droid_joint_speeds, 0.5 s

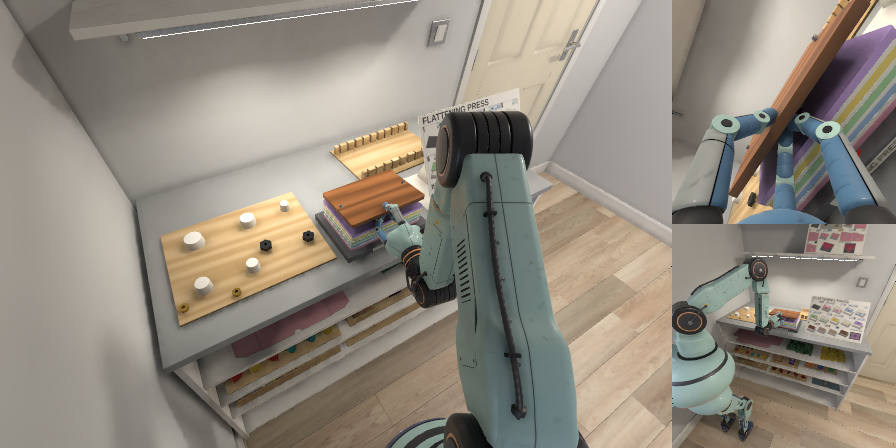R joints 31 53 127 159 96 -2, 524 -222 974, 99 -16 0, -1 -4 -100, 5, tips 0 -16 146, 3 6 145, -7 6 143. Torso joints 308. Base. Head -27 46. Camera 41 174 1561, 62 -31 -72, -45 -89 0

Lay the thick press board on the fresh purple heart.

[0.00, -0.03, 0.03, 0.00, -0.05, 0.00, 0.83, 0.000, 0.000, 0.000, 0.000, 0.000, 0.000, 0.002, 0.000, 0.000, 0.000, 0.000, 0.000, 0.000, 0.00, 0.00]
